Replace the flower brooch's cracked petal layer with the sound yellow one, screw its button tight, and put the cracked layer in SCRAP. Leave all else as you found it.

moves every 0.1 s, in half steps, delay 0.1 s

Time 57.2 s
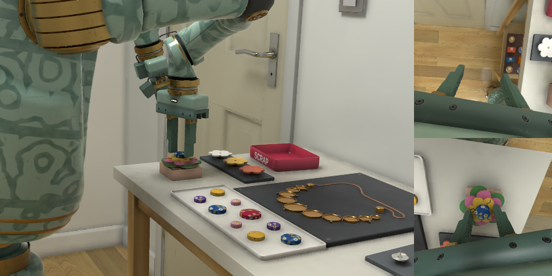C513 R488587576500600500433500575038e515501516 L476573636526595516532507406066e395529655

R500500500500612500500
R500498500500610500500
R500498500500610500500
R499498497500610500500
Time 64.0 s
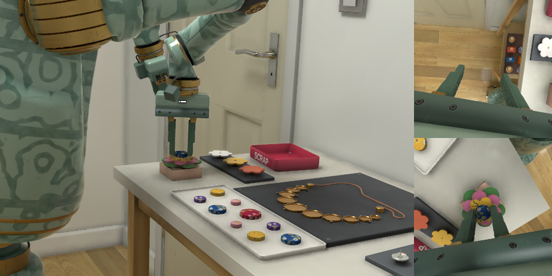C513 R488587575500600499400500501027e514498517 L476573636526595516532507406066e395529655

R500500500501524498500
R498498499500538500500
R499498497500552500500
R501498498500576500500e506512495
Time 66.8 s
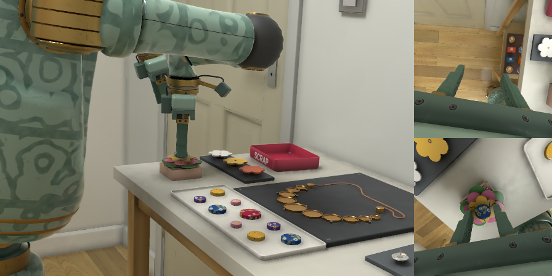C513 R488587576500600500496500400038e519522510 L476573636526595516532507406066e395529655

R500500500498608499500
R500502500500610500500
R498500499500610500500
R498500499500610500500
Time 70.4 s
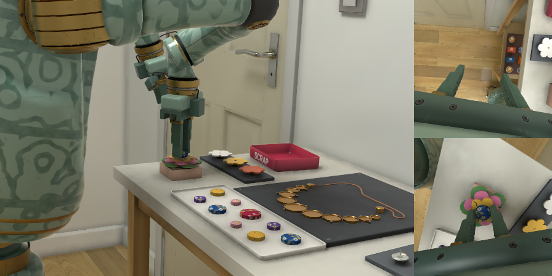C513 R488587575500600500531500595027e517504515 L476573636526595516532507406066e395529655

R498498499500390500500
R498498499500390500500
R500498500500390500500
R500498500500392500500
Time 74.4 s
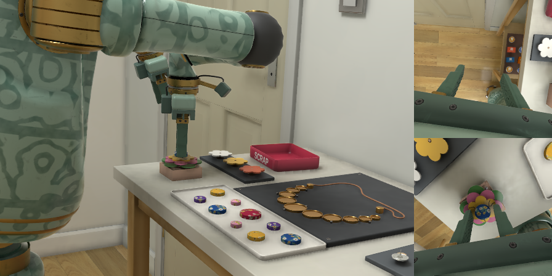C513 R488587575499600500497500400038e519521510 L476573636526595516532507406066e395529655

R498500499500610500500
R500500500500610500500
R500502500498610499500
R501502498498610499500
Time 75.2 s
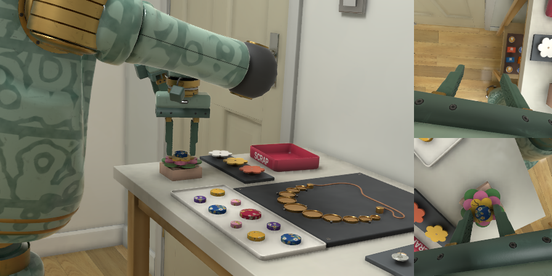C513 R488587575500600500400500492038e517532509 L476573636526595516532507406066e395529655

hold
R501500498500488500485
R500500500500476500500
R500498500500462500500
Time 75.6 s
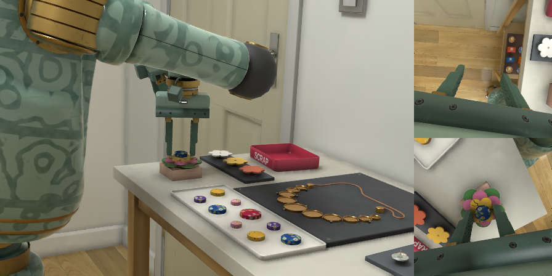C513 R488587575500600500401500490029e517532509 L476573636526595516532507406066e395529655

R498498499500448500493
R498498499500424500500
R498498499501402498500
R498498499500392500504
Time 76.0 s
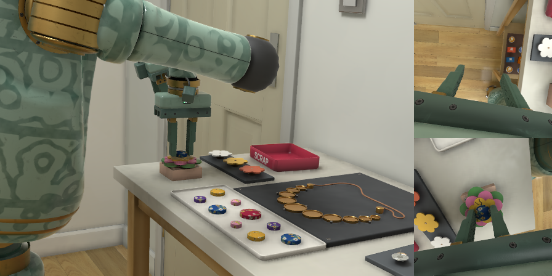C513 R488587575500600500411499454027e518529509 L476573636526595516532507406066e395529655

R498498499500390500500
R498498499500390500500
R498498499500390500500
R498498499500390500500
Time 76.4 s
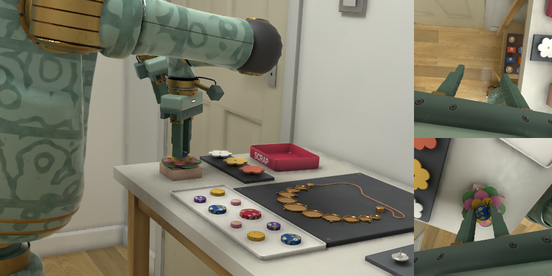C513 R488587575500600500470500405027e519522511 L476573636526595516532507406066e395529655

R498498499500392500500
R498498499500392500500
R499498497499392502500
R499498497499390502500
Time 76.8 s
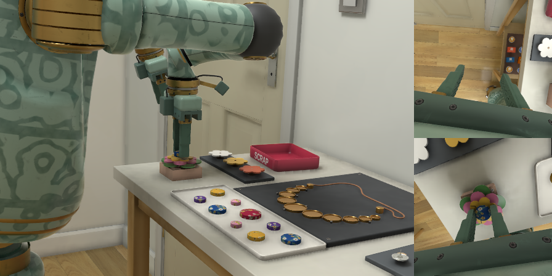C513 R488587576501600500554500416027e518514512 L476573636526595516532507406066e395529655

R499498497500390500500
R498498499500390500500
R498498499500392500500
R498498499499390502500
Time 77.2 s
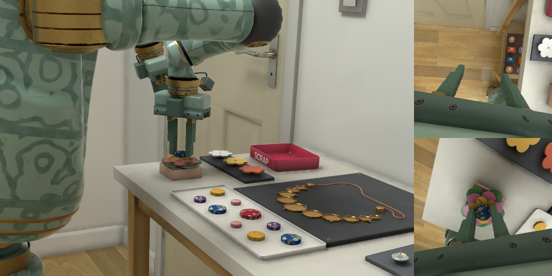C513 R488587576500600500595500470027e518511513 L476573636526595516532507406066e395529655

R499498497500390500500
R499498497500390500500e497486503
R499498497500390500500
R501498498499390502500
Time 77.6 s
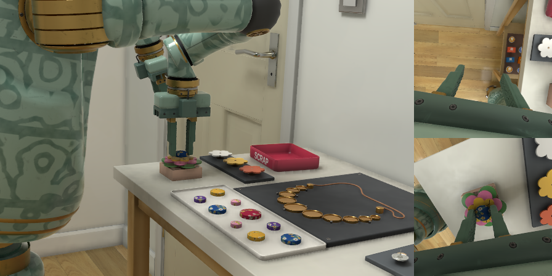C513 R488587576500600500589500546027e517507514 L476573636526595516532507406066e395529655

R500498500500390500500
R500498500500390500500
R501498498500392500500
R501498498500390500500
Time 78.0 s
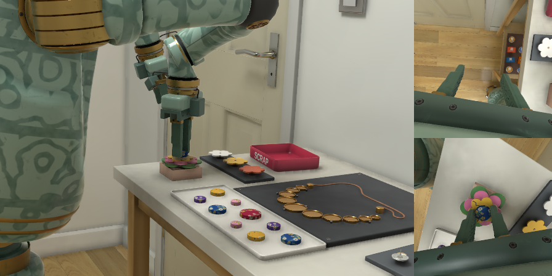C513 R488587576500600500530500595027e516503515 L476573636526595516532507406066e395529655

R500498500501390498500
R500498500501390498500
R500498500500390500500
R500498500500390500500
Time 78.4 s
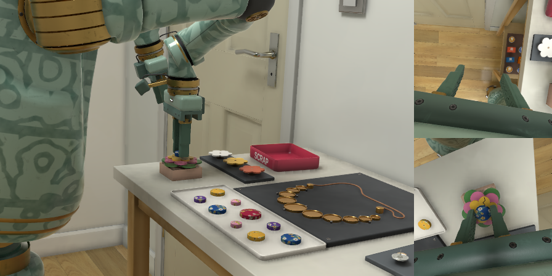C513 R488587575500600500445500583027e515500516 L476573636526595516532507406066e395529655

R500498500500390500500
R500498500501390498500
R500498500501398498500
R500496500500436500500
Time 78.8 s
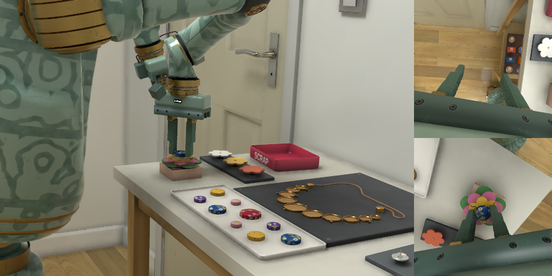C513 R488587575500600500402500520027e514498517 L476573636526595516532507406066e395529655

R500494500500476500500
hold
hold
hold
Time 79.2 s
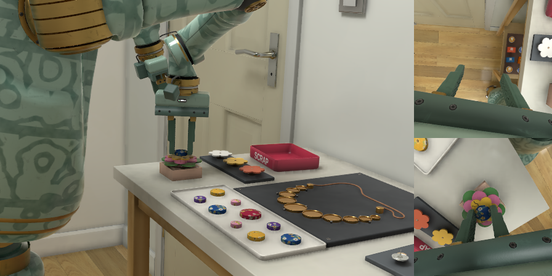C513 R488586575500600500400500501027e514497517 L476573636526595516532507406066e395529655

R500500500
R500502500
hold
R500502500
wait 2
R500500500500510500511
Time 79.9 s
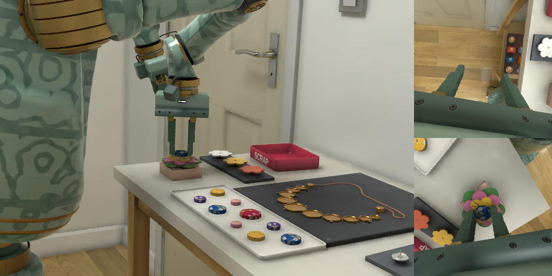C513 R488587575500600500400500501027e514497517 L476573636526595516532507406066e395529655

R500500500500522500500
R498498499500538500500
R498496499500554500500
R498496499500576500500
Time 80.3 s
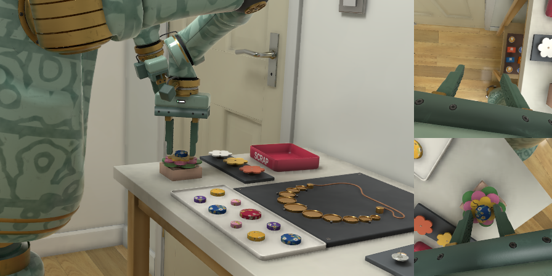C513 R488587576500600500401500516038e514498517 L476573636526595516532507406066e395529655

R501498498500596500500
R501500498500606500500
R500498500500610500500e509518492
R498498499501610498500
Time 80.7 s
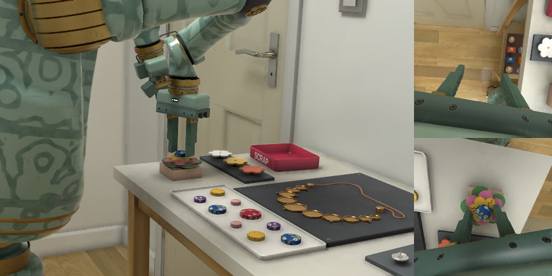C513 R489587575500600500430500571038e515499516 L476573636526595516532507406066e395529655

R498500499501610498500
R498500499500608500500
R498500499500610500500
R500500500500610500500
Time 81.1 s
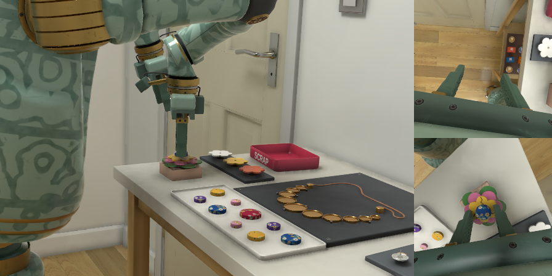C513 R488587575500600499511501599038e516503515 L476573636526595516532507406066e395529655

R500498500500612500500
R501498498500608500500
R499500497500608500500
R498500499501610498500
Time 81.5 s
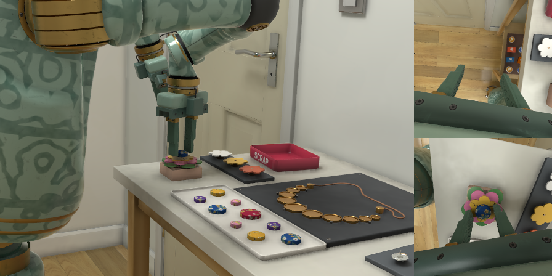C513 R488587575500600499572501570038e517505514 L476573636526595516532507406066e395529655

R500500500501610498500
R500498500500610500500
R500498500500610500500
R498500499500610500500
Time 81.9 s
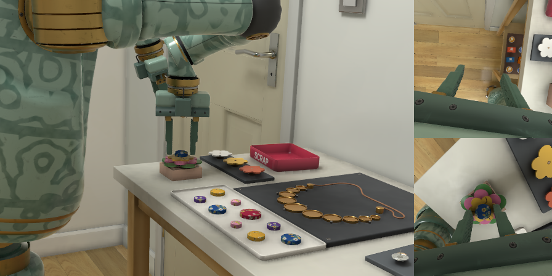C513 R488587576500600500600500498038e518509513 L476573636526595516532507406066e395529655

R498500499500610500500
R499500497500608500500e504530493
R501498498500610500500
R500500500500608500500
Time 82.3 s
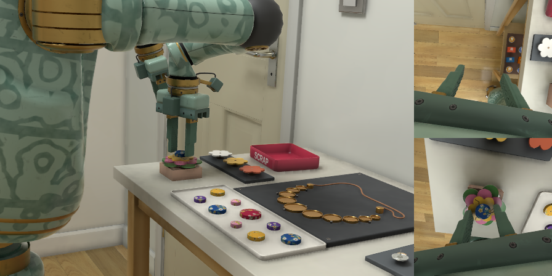C513 R488587575500600500569500428038e519514512 L476573636526595516532507406066e395529655

R500500500500610500500
R498500499500608500500
R498500499498610499500
R498500499498610499500
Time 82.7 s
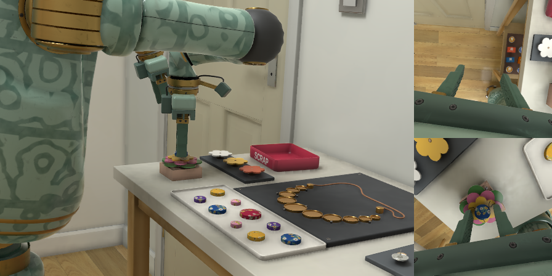C513 R488587576500600500498500400038e519519511 L476573636526595516532507406066e395529655

R498500499500610500500
R499500497500610500500
R501500498500610500500
R500502500500608500500
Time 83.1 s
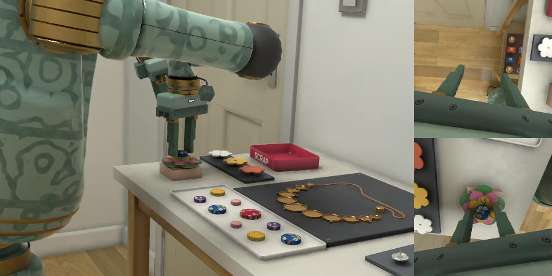C513 R488587575500600500428500431038e518525510 L476573636526595516532507406066e395529655

R498502499500602500500
R499500497500566500500
R501498498500526500500
R500500500
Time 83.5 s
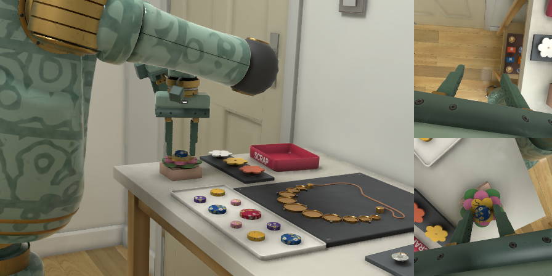C513 R488587575500600500400500491038e517531509 L476573636526595516532507406066e395529655

hold
hold
hold
R498498499500488500485
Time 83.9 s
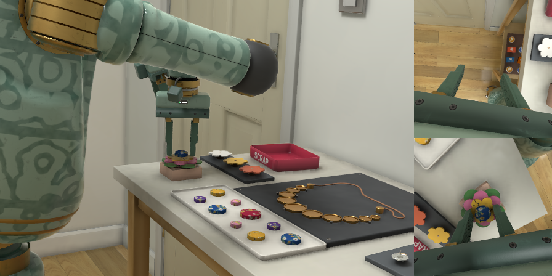C513 R488587575500600500400500493038e517531509 L476573636526595516532507406066e395529655

R498498499500476500500
R500498500500462500500
R500498500500446500493
R498498499500424500500
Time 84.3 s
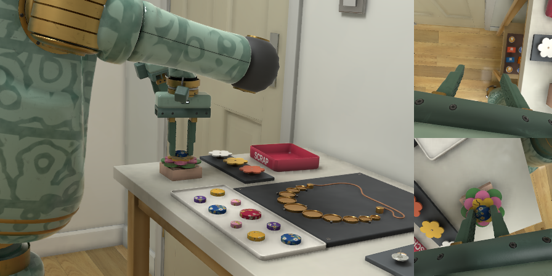C513 R488587575500600500404500472027e518530509 L476573636526595516532507406066e395529655

R498498499500404500504
R498498499500394500500
R498498499500390500500
R498498499500390500500
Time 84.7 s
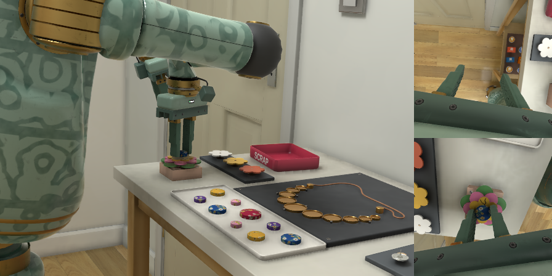C513 R488587575500600500443499418027e518524510 L476573636526595516532507406066e395529655

R498498499502390501500
R498498499502390501500
R498498499500392500500
R498498499500390500500
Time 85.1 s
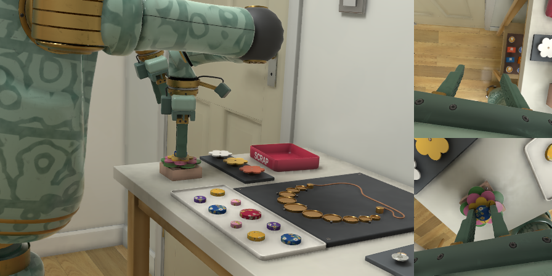C513 R488587576500600500528500404027e519516512 L476573636526595516532507406066e395529655

R499498497500390500500
R499498497500392500500
R499498497500390500500
R500498500500390500500
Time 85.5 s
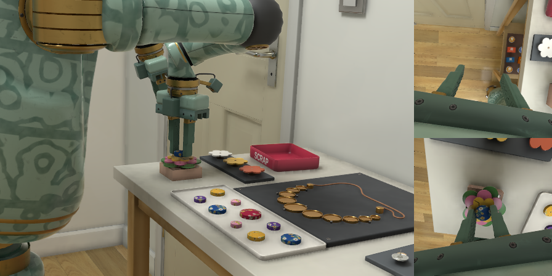C513 R488587575500600500582500443027e518512513 L476573636526595516532507406066e395529655

R500500500500390500500
R500498500500390500500
R500498500500390500500
R500498500500390500500
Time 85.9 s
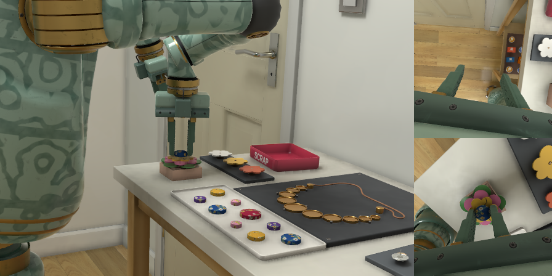C513 R488587575500600500598500519027e517508514 L476573636526595516532507406066e395529655

R501500498500390500500
R498498499499392502500
R498498499499392502500
R500500500500390500500
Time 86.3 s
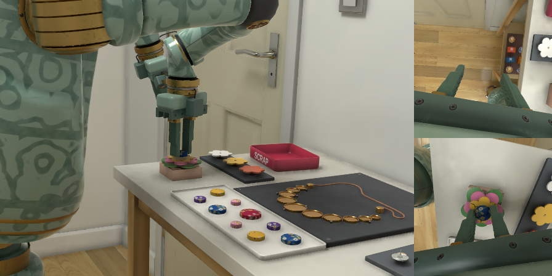C513 R488587575500600499548501588027e516503515 L476573636526595516532507406066e395529655

R501498498502390501500
R501498498500390500500
R500498500500392500500
R500500500500390500500
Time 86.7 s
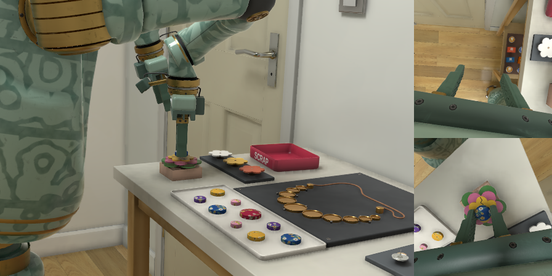C513 R489587575500600500481500598027e516501516 L476573636526595516532507406066e395529655

R498500499500390500500
R498498499500390500500
R498498499500392500500
R500498500500390500500
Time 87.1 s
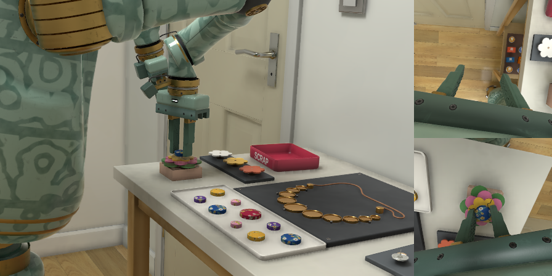C513 R488587575500600500412500548027e514498517 L476573636526595516532507406066e395529655

R500500500500396500500
R501496498500434500500
R501494498
R500494500500496500500
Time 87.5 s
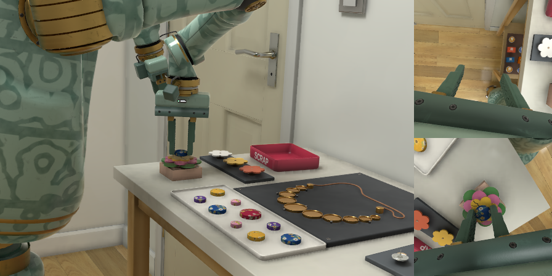C513 R488587575500600500400500501027e514497517 L476573636526595516532507406066e395529655

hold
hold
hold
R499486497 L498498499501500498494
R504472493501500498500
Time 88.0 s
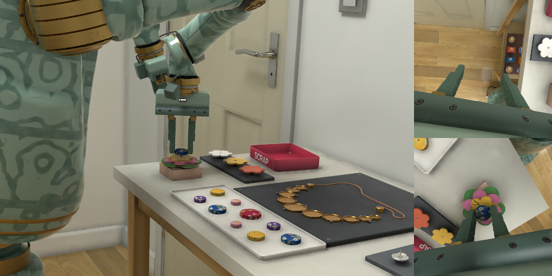C513 R489586576500600500400500500027e514497517 L476573636526595516532507406066e395529655

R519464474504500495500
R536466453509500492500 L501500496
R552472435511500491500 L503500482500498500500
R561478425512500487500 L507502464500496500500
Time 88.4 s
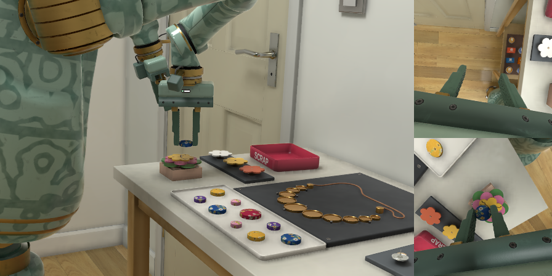C513 R492580571503600503400503500028e517491510 L476573636527595516532507406060e395529655

R563480421511500487500 L512504437498492499500
R563480419511500485500e527474401 L517508413496490499500e566522491
R565480420511500485500e520478397 L520508397497488497500e583510490
R563480419512500487500 L522508390497488497500e594500488
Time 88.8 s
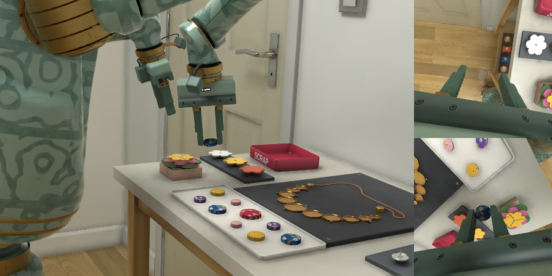C513 R507575553514598513401514501027e524483486 L479574622527595516538505408060e408533653

R559480426510500488500 L523508388497488497500e607488481
R552482435510502488500 L523510388496488499500e615476475
R538488451507502490500 L520510389496488499500e618472464
R525492468504500493500 L520512391496488499500e614478452
